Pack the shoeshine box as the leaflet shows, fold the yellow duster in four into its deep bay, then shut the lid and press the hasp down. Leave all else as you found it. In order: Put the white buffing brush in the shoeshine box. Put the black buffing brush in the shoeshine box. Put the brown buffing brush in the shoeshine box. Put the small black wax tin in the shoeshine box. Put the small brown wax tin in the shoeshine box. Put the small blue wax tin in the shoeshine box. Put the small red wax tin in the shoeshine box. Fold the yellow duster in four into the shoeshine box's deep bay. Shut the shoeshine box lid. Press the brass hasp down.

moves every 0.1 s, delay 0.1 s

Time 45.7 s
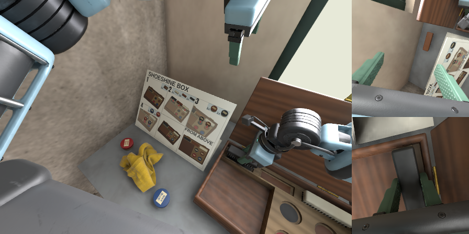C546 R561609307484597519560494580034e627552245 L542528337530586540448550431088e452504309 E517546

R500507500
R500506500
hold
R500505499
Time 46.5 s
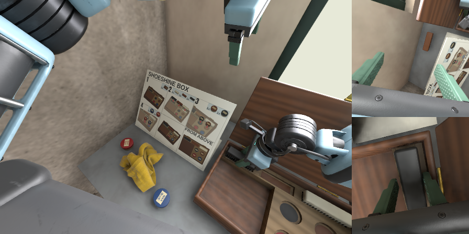C546 R560612306484597520560494580038e627554244 L542528337530586540448550431088e453504309 E517546

hold
hold
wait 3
R499500500
hold
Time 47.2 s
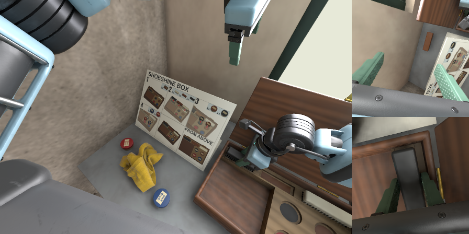C546 R560612306484597519560494580038e627554245 L542528337530586540448550431088e452504309 E517546

hold
hold
R500491499 L509504498
R500481497499501500500e502488500 L519509496
R502471491498504500500e505482497 L531516494
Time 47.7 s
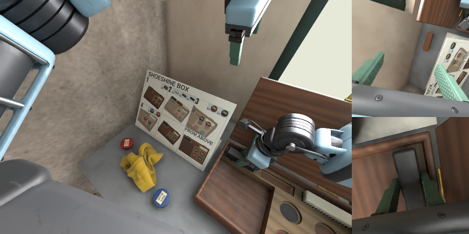C546 R560611306484597519560494580038e627553245 L544528337530586540448550431088e454504309 E517546

R506464482497507500500 L540520492
R512463471496510501500 L544522490
R517466463495511501500 L543521490500500500500
R522470459495511500500 L534517493
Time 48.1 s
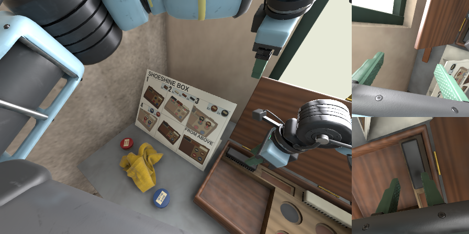C546 R563596298485597517567497574038e631545240 L560536333530587540448550431088e469507305 E517546

R526474459495510500500 L522511496
R530478459495510500500 L510505498
R534480459495510500500 L503502499
R537484461495510500500
